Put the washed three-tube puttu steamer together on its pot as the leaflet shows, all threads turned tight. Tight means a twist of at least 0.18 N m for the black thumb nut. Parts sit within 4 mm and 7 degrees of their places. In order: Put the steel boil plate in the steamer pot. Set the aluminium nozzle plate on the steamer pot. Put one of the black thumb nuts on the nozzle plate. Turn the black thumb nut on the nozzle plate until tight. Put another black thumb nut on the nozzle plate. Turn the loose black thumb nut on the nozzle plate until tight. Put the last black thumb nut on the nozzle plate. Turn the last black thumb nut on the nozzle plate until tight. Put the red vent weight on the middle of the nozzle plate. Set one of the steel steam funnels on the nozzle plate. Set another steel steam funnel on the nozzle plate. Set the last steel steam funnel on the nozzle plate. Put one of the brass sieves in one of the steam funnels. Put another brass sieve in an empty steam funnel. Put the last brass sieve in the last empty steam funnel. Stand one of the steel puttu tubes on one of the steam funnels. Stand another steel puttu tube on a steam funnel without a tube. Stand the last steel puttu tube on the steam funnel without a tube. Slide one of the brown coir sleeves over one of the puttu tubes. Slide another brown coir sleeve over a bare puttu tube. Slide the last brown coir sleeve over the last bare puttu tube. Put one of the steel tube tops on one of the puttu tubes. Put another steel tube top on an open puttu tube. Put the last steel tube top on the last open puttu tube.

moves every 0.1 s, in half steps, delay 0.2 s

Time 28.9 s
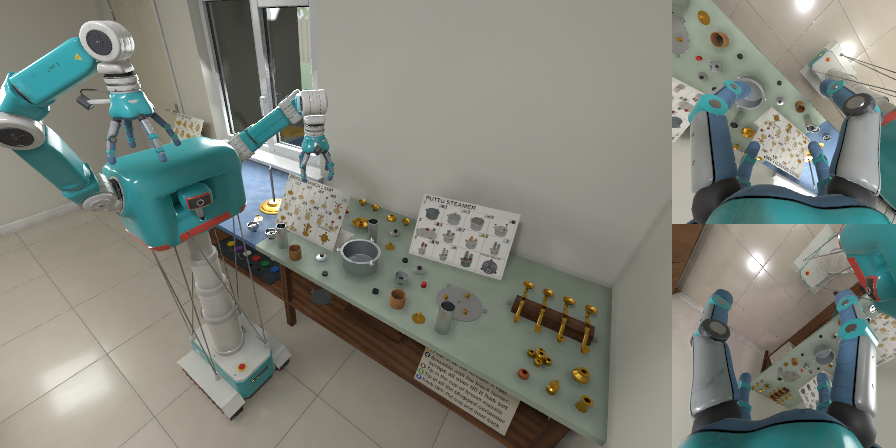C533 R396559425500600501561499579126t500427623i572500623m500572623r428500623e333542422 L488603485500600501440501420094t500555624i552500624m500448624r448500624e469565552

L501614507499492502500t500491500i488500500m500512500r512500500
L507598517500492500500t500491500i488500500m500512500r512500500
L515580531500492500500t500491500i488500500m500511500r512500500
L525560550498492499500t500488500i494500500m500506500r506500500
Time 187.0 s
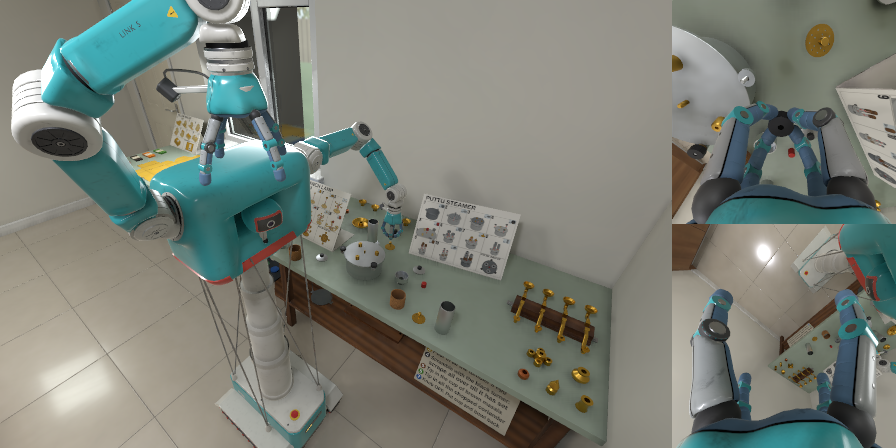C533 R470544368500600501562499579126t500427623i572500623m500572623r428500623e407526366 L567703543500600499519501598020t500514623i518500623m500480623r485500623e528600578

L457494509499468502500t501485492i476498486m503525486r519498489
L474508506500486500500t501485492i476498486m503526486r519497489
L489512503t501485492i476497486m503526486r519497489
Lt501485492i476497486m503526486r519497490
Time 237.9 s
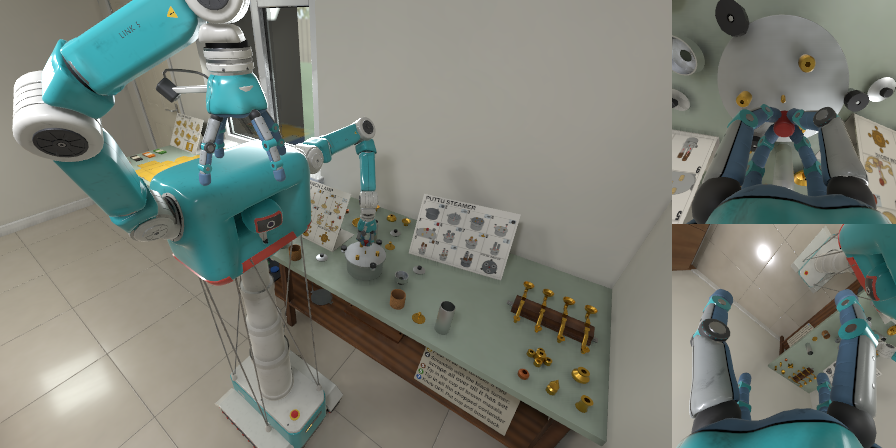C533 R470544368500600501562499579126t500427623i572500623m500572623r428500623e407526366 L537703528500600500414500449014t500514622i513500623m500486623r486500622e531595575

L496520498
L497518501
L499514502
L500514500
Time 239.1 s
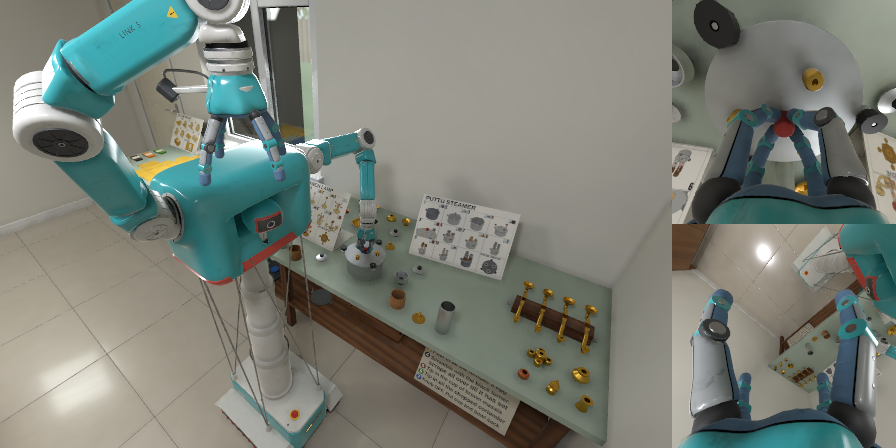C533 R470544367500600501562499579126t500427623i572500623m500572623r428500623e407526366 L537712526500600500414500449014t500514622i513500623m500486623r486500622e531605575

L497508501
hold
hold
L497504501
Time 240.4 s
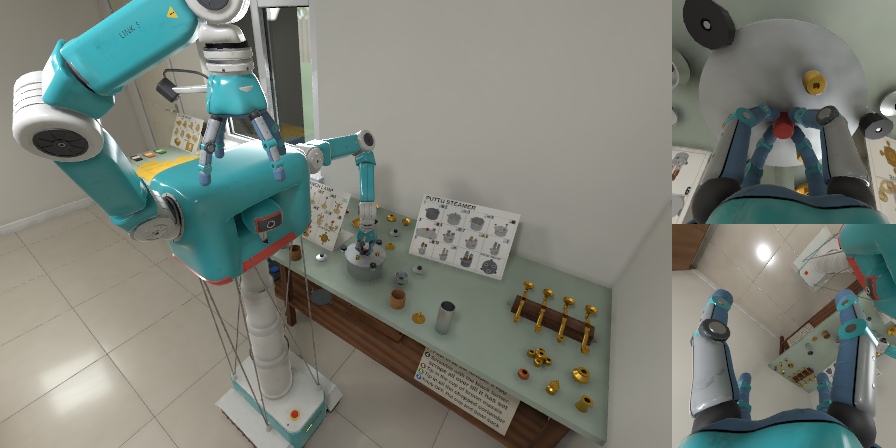C533 R470544367500600501562499579126t500427623i572500623m500572623r428500623e407526366 L537714526500600500414500449020t500517622i516500623m500483623r483500623e531607575

Lt500526500i536500497m500464497r474500500
Lt500522500i537500495m500464495r477500500
Lt500517500i520500498m500480498
Lt500506500i502500501m500498501r489500500
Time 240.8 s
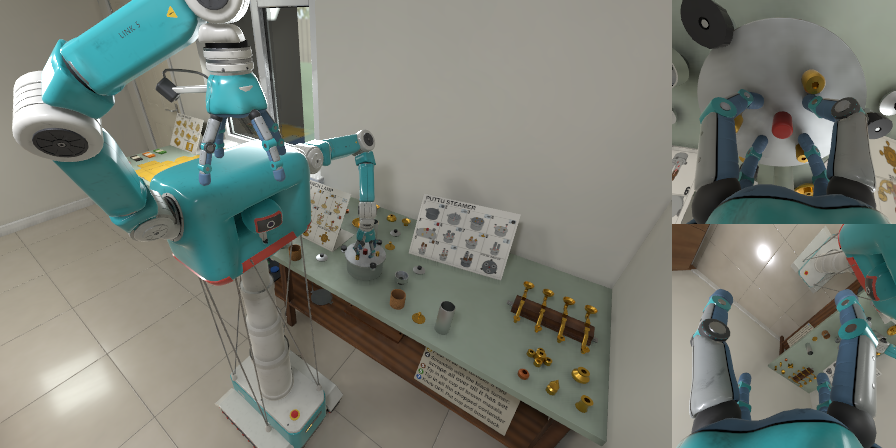C533 R470544368500600501562499579126t500427623i572500623m500572623r428500623e407526366 L537714526500600500414500449069t500540623i543500622m500457622r463500623e531607575

Lt500502500i493500503m500506503r492500500
Lm500507502r494500500
hold
Lt500497500i495500501m500505501r505500501
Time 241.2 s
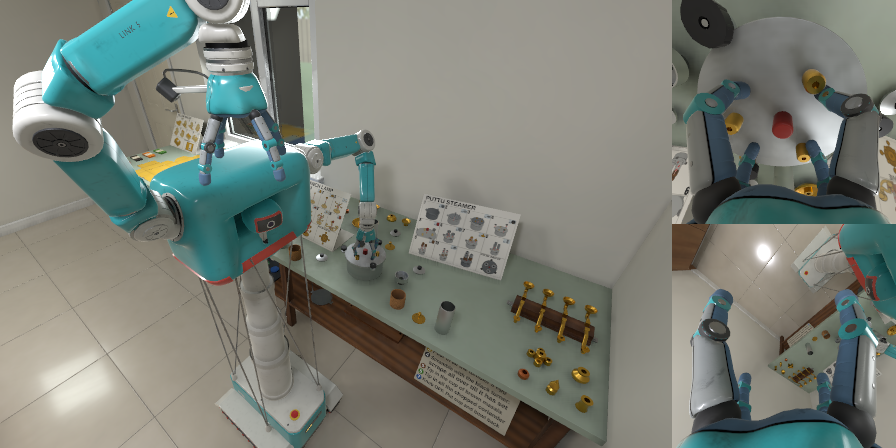C533 R470544368500600501562499579126t500427623i572500623m500572623r428500623e407526366 L537714526500600500414500449088t500549623i552500622m500448622r450500623e531607575

L500496500t500491500i487500500m500513500r515500500
L500484500t500485498i478500498m500521498r525500497
L503472499t500486497i479500496m500521496r522500496
L509460496t500508500i509500500m500491500r490500500
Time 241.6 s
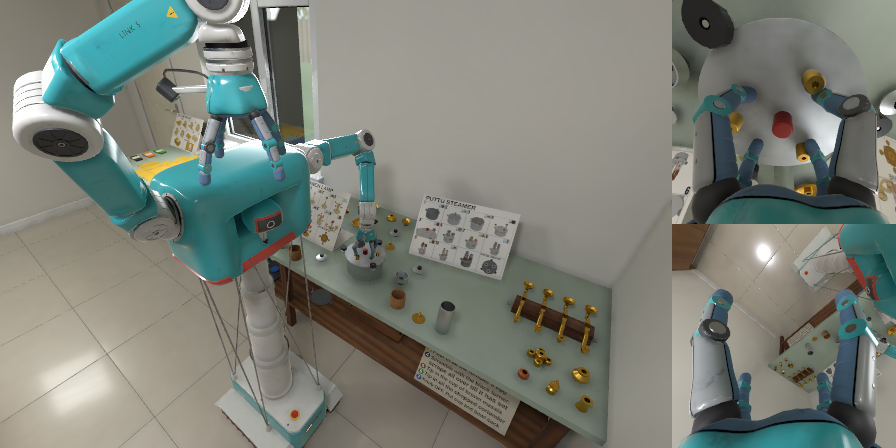C533 R470544368500600501562499579126t500427623i572500623m500572623r428500623e407526366 L537713526500600500414500449073t500544623i543500623m500457623r457500623e531606575

L520456488
L544460474i517500502m500483502
L570470458
L589482448r497500500
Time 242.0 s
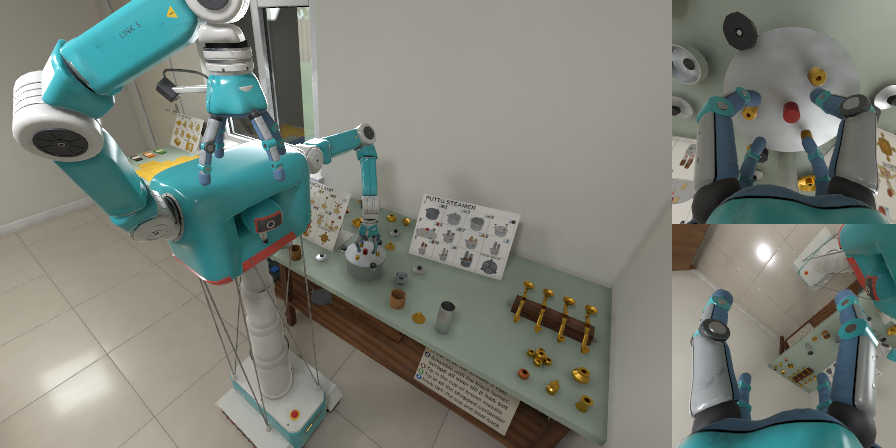C533 R470544368500600501562499579126t500427623i572500623m500572623r428500623e407526366 L540705524500600500414500449077t500547623i544500623m500456623r456500623e532600575

L597490443
L590502446
L580514452
L566530463
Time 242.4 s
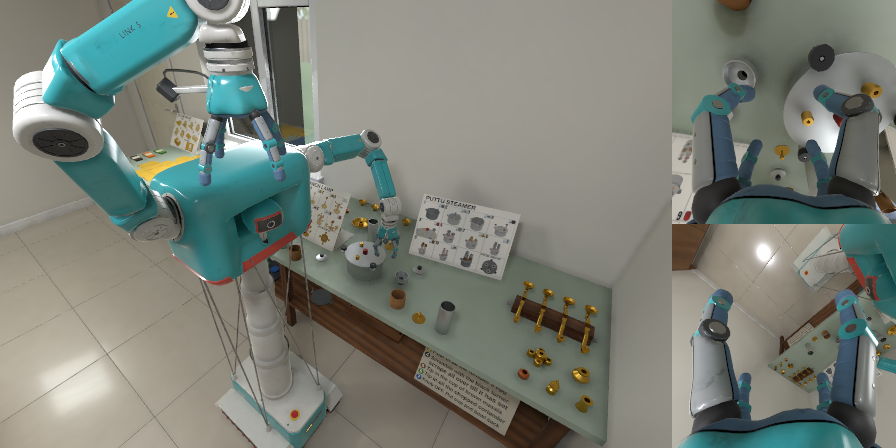C533 R470544367500600501562499579126t500427623i572500623m500572623r428500623e407526366 L560702513499600500414500449084t500549623i548500623m500452623r452500623e537605569

L552544471
L533552481
L519550490
L506538497
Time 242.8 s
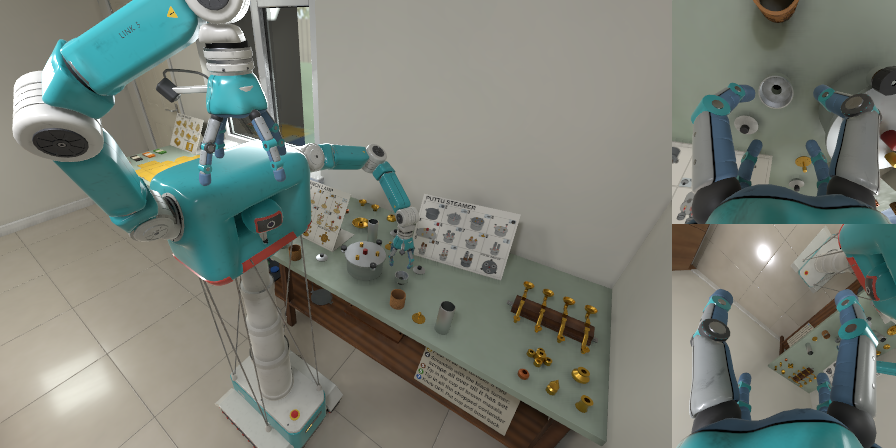C533 R470544367500600501562499579126t500427623i572500623m500572623r428500623e407526366 L573710505499600500414499449084t500549623i548500623m500452623r452500623e543618560

L500524500
L499512502
hold
L500498500
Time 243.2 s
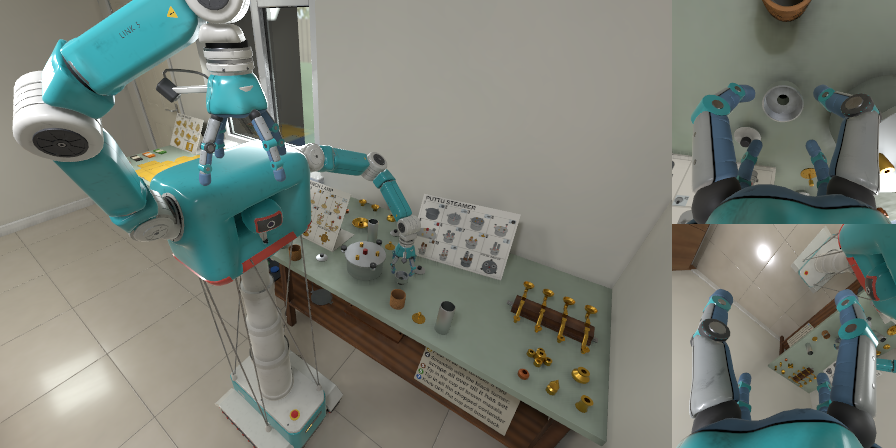C533 R470544367500600501562499579126t500427623i572500623m500572623r428500623e407526366 L575718504499600500414499449084t500549623i548500623m500452623r452500623e543625556

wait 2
L499506502t500497500i496500500m500504500r505500500
L499516502t500489500i485500499m500516499r516500499
L499528502t500495500i494500500m500507500r507500500
L499534502499498497500t500501500i502500500m500498500r498500500
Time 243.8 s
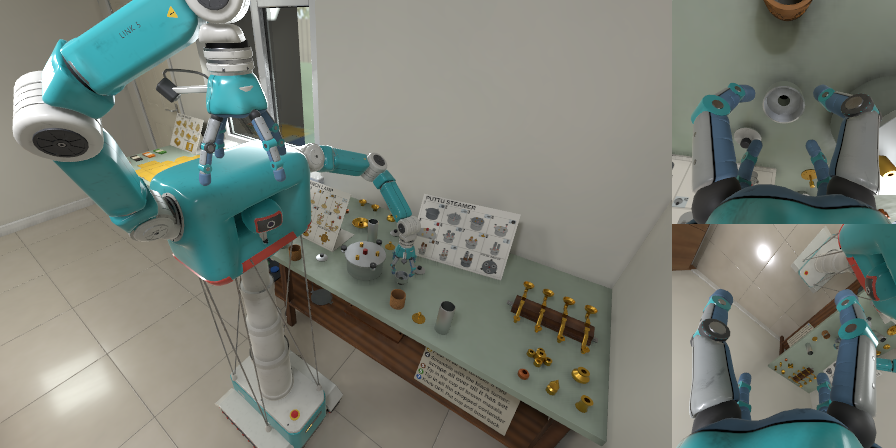C533 R470544367500600501562499579126t500427623i572500623m500572623r428500623e407526366 L575719504500600500414500449083t500548623i548500623m500452623r452500623e543626555

L499534502t500504500
L500530500500500500500
L500524500
L500518500
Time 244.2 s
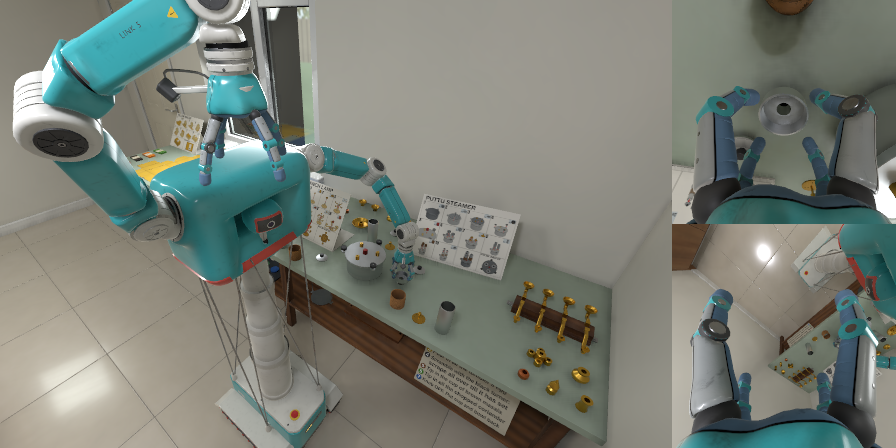C533 R470544367500600501562499579126t500427623i572500623m500572623r428500623e407526366 L575726504501600500414500449075t500545623i544500623m500457623r457500623e542630553

L499510502
hold
hold
hold
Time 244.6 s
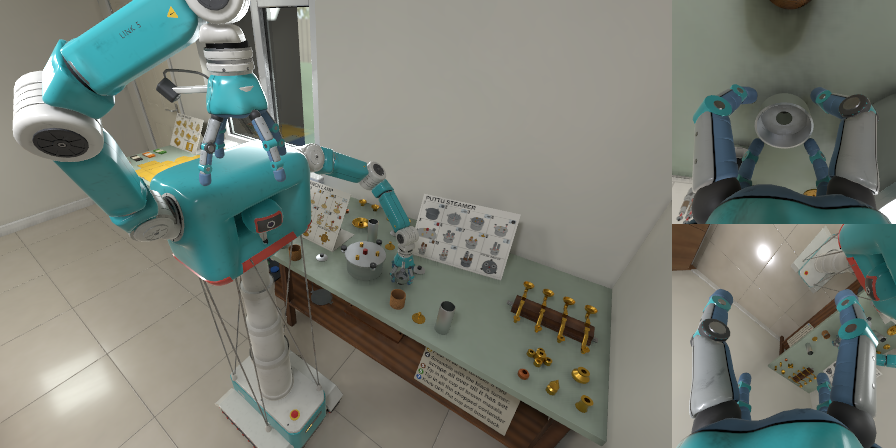C533 R470544367500600501562499579126t500427623i572500623m500572623r428500623e407526366 L576731504500600500414500449077t500545623i545500623m500455623r455500623e542633551

L500498500t500495500i495500500m500505500r505500500
hold
L498498499t500495500i495500500m500505500r505500500
Lt500495500i495500500m500505500r505500500
Lt500495500i495500500m500505500r505500500
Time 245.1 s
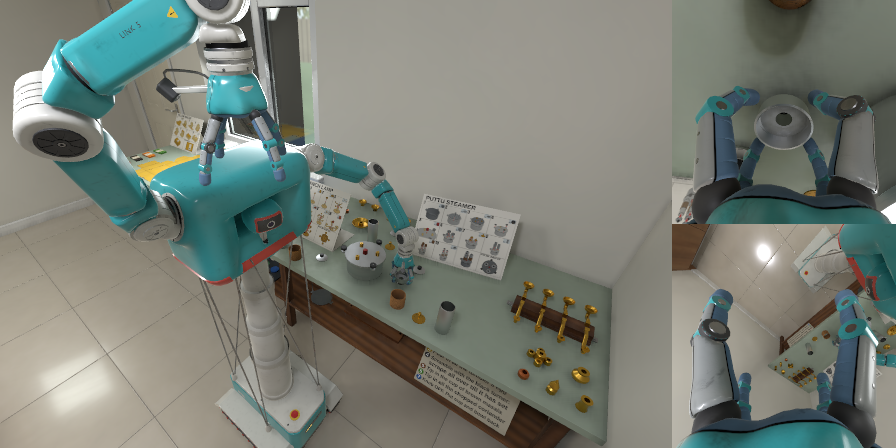C533 R470544367500600501562499579126t500427623i572500623m500572623r428500623e407526366 L576731504500600500414500449070t500541623i542500623m500458623r458500623e542634551

Lt500495500i495500500m500505500r505500500
Lt500495500i495500500m500505500r505500500
Lt500495500i495500500m500505500r505500500
Lt500498500i495500500m500505500r505500500
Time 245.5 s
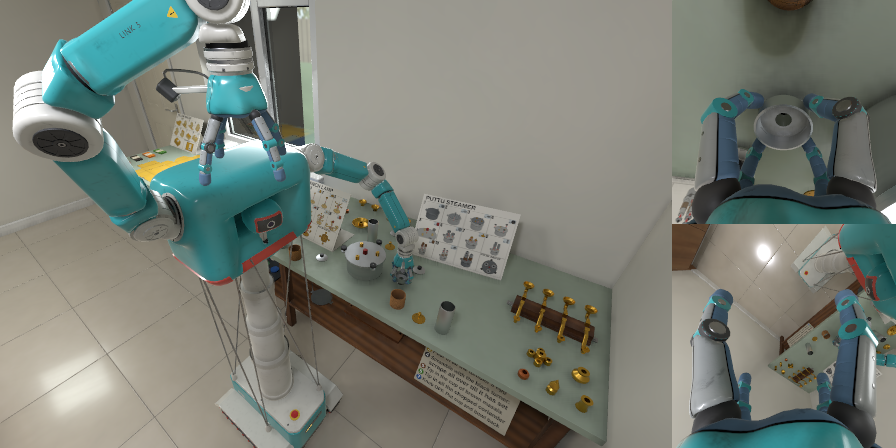C533 R470544367500600501562499579126t500427623i572500623m500572623r428500623e407526366 L575731504500600500414500449059t500536623i537500623m500463623r464500623e542634551

L500496500i498500500m500502500r501500500
L500484500t500488496i483500495m500517495r516500495
L500470500t500477491i468500486m500531487r531500487
L500446500t500471486i460500478m500540478r539500479
L499426502i461500479m500539479
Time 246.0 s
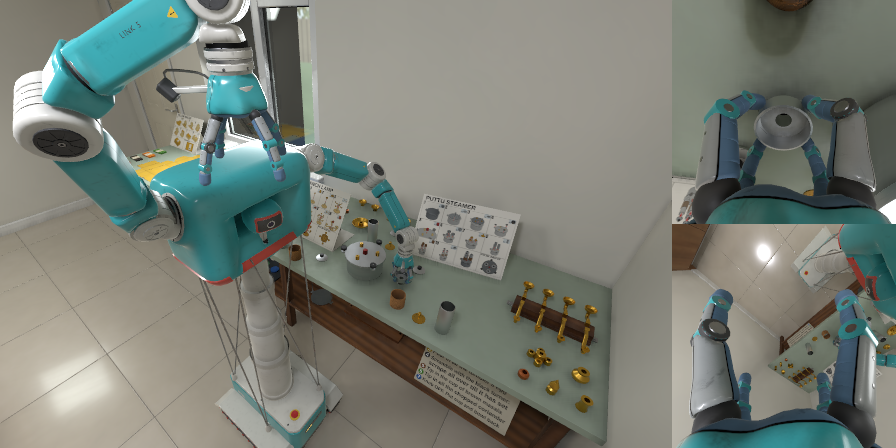C533 R470544367500600501562499579126t500427623i572500623m500572623r428500623e407526366 L575730504500600500414500449055t500534623i535500623m500466623r466500623e542633551

L495408504t500472487
L491400509
L479404523
L464418537
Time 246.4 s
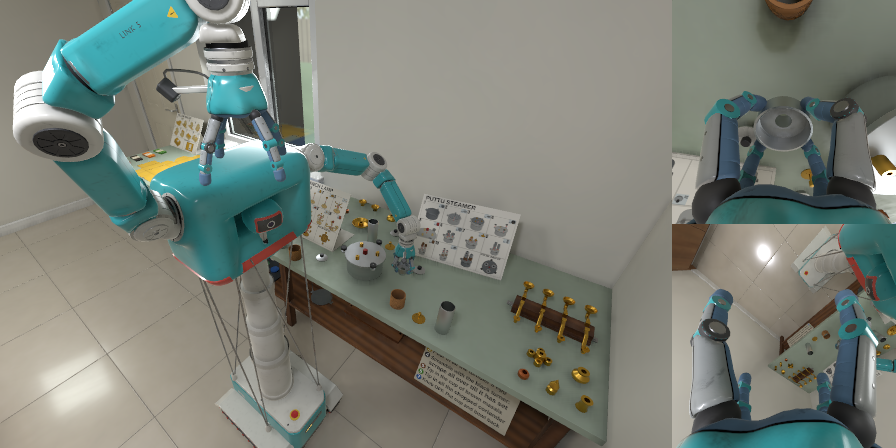C533 R470544367500600501562499579126t500427623i572500623m500572623r428500623e407526366 L575715504501600500414500449052t500532622i533500623m500467623r468500622e543623557

L447436556
L436452568
L433466571
L435478567
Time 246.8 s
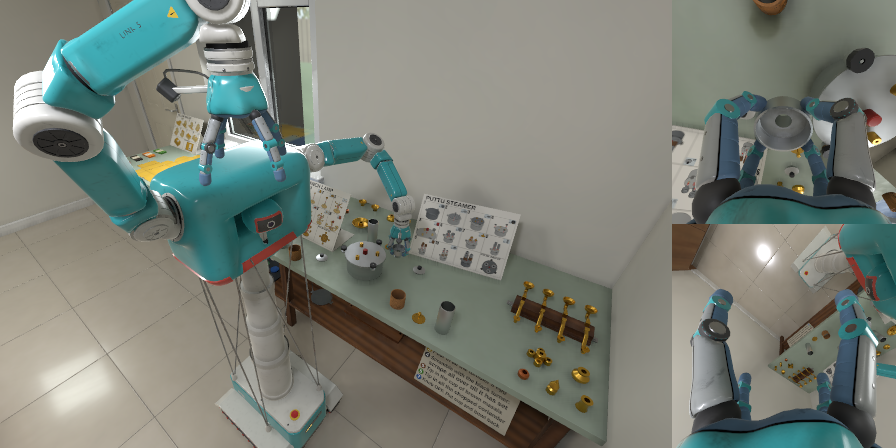C533 R470544367500600501562499579126t500427623i572500623m500572623r428500623e407526366 L568698512501600500414501449052t500532622i533500623m500467623r468500622e539605567

L447496553
L464512537
L481518522
L491516509
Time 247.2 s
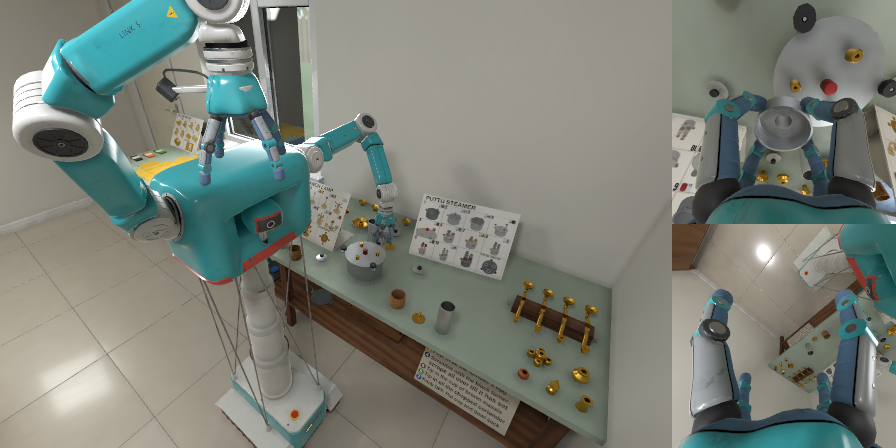C533 R469544368500600501562499579126t500427623i572500623m500572623r428500623e407526366 L554693526501600500414500449052t500532622i533500623m500467623r468500622e532589573

L496510503
hold
hold
hold
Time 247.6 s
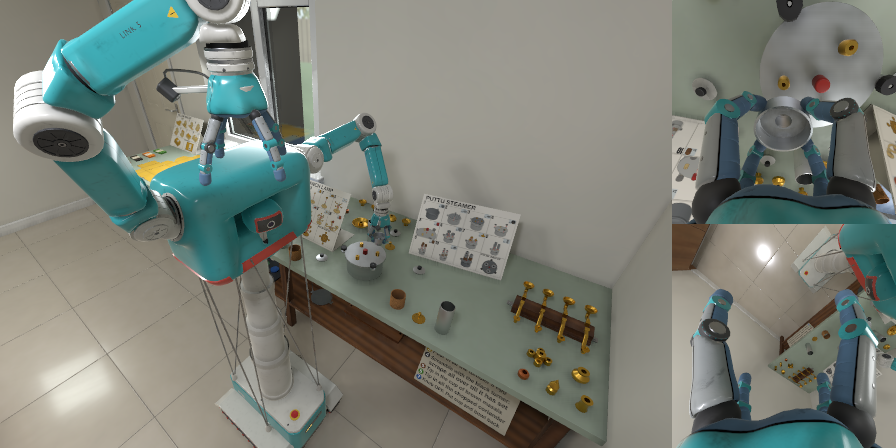C533 R470544368500600501562499579126t500427623i572500623m500572623r428500623e407526366 L551697529500600500414500449052t500532622i533500623m500467623r468500622e531590574

L497500485
L491504470
L491508470
L494510481
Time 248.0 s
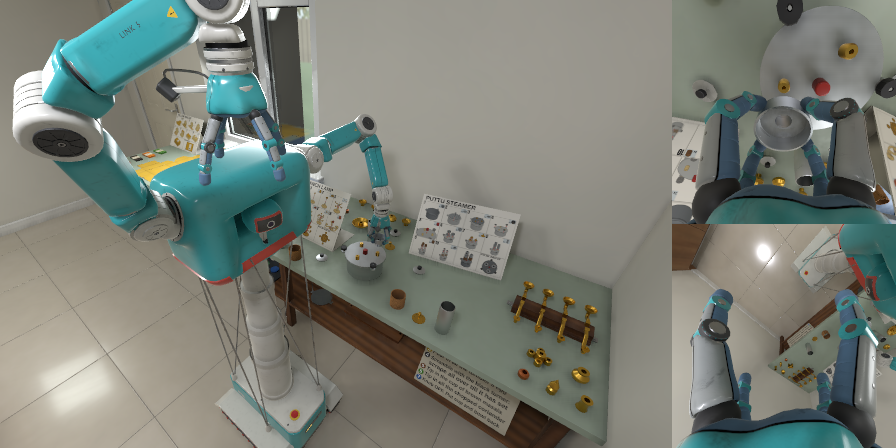C533 R470544368500600501562499579126t500427623i572500623m500572623r428500623e407526366 L551698527500600500414500449052t500532622i533500623m500467623r468500622e532591574

L497512489
L497514496
L498512499
L497512501
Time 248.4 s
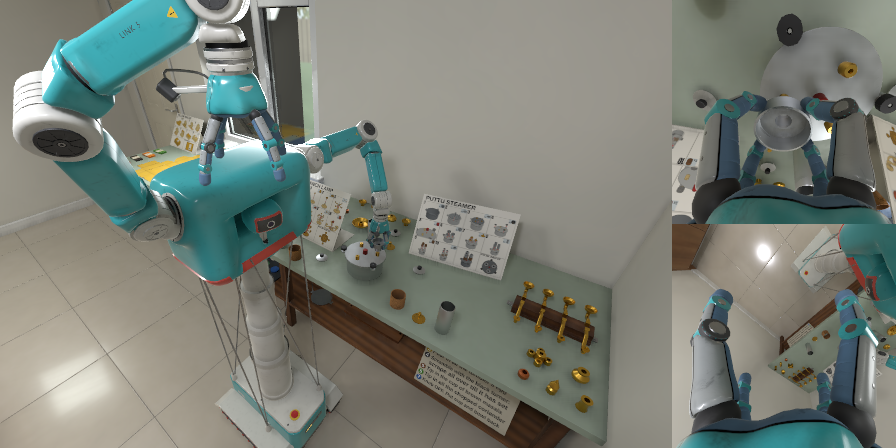C533 R470544368500600501562499579126t500427623i572500623m500572623r428500623e407526366 L550701523500600500414500449052t500532622i533500623m500467623r468500622e533597573

L497514501
L499516502e506512494
hold
hold
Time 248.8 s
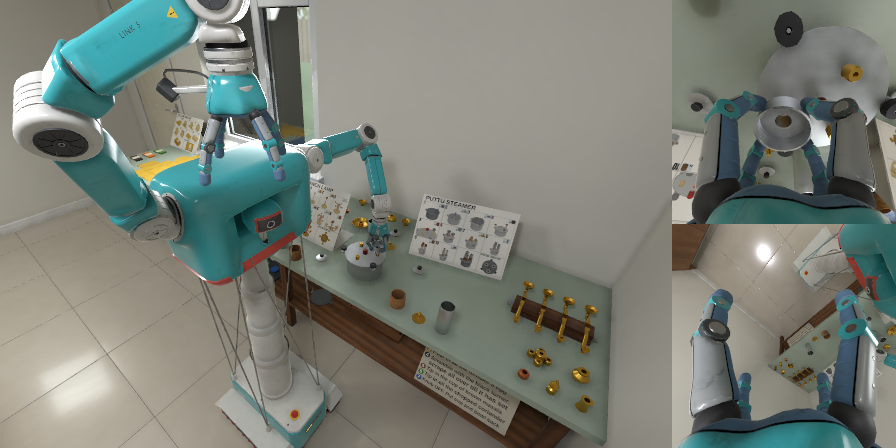C533 R470544368500600501562499579126t500427623i572500623m500572623r428500623e407526366 L550704523500600500414500449052t500532622i533500623m500467623r468500622e533600573

hold
hold
L500504500
L500512500
L499514502
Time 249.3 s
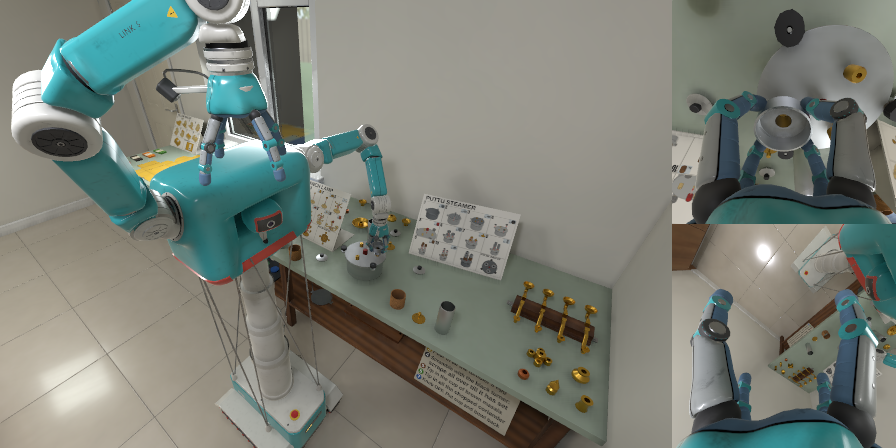C533 R470544368500600501562499579126t500427623i572500623m500572623r428500623e407526366 L550705523500600500414500449052t500532622i533500623m500467623r468500622e534601573

L497512501
hold
hold
hold
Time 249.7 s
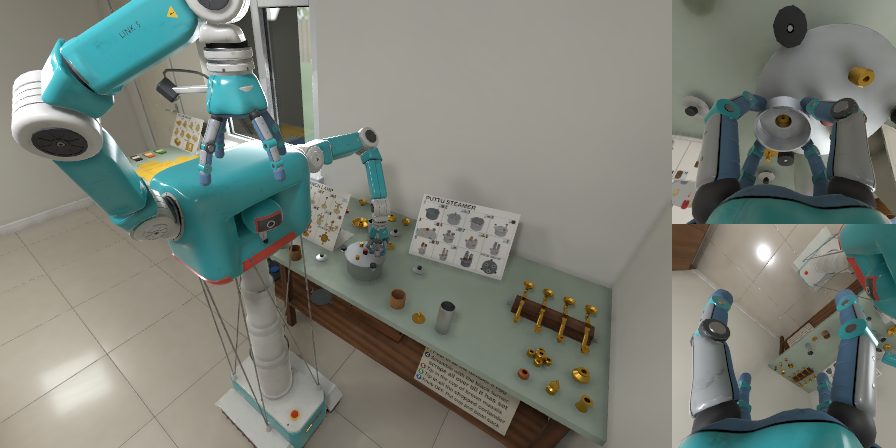C533 R470544367500600501562499579126t500427623i572500623m500572623r428500623e407526366 L550708523500600500414500449052t500532622i533500623m500467622r468500622e534604572

L499500502t500479492i470500487m500531487r530500487
Lt500493498i489500497m500511497r511500497
Lt500501500i501500500m500499500r499500500
Lt500502500i502500500m500498500r498500500
Lt500503500i502500500m500497500r497500500
Lt500504500i503500500m500497500r497500500
Lt500512500i512500500m500488500r488500500
Lt500512500i513500500r487500500
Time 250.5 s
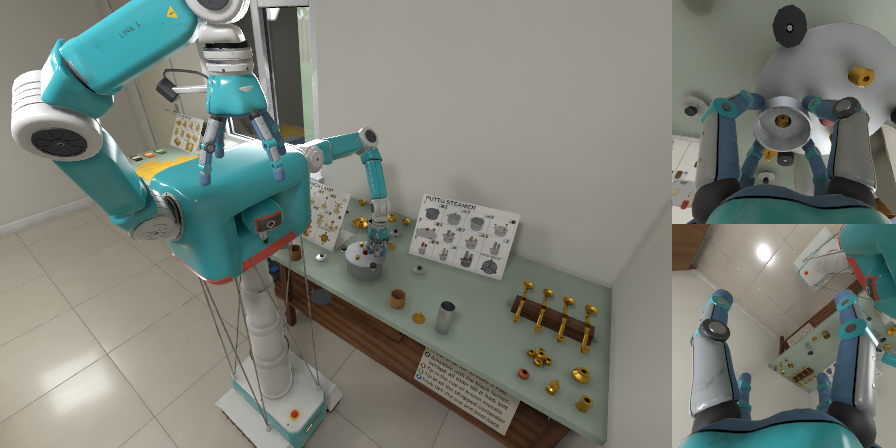C533 R470544367500600501562499579126t500427623i572500623m500572623r428500623e407526366 L550708523500600500414500449058t500535622i536500623m500464623r465500623e534604572

Li510500500
Li504500500r495500500
hold
hold
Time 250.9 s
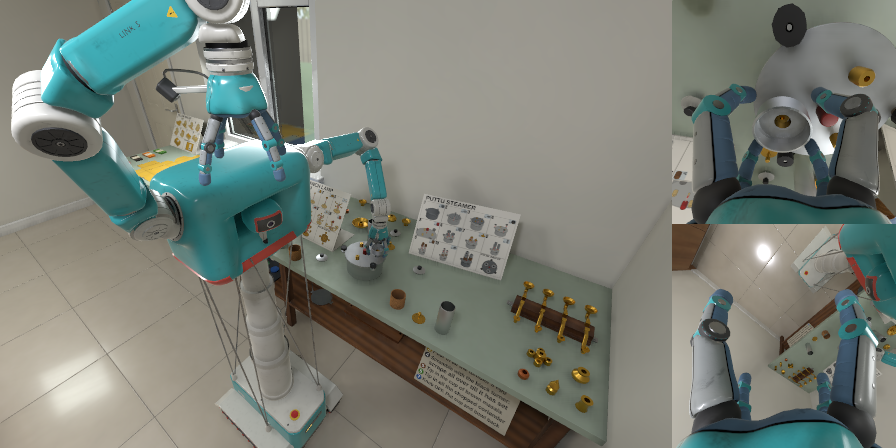C533 R470544368500600501562499579126t500427623i572500623m500572623r428500623e407526366 L550709523500600500414500449080t500547623i548500623m500453623r453500623e534604572

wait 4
L500496500
L500486500
L498472499
L498454499
